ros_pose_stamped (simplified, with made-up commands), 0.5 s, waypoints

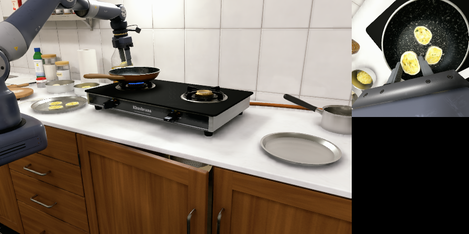R 718 134 1066, 13 -4 -99, -28 -96 0, 45. Base. Camera -217 -835 1242, 76 56 -33, 59 -81 -1
pose: {position: {x: 0.7175, y: 0.1340, z: 1.0664}, orientation: {x: 0.988, y: -0.139, z: 0.070, w: 0.009}}
gripper: {position: 0.0451}
base: {forward: 0.0000, left: 0.0000, turn_left: 0.000}

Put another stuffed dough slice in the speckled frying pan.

pose: {position: {x: 0.7202, y: 0.1289, z: 1.0648}, orientation: {x: 0.988, y: -0.139, z: 0.069, w: 0.010}}
gripper: {position: 0.0421}
base: {forward: 0.0000, left: 0.0001, turn_left: 0.000}
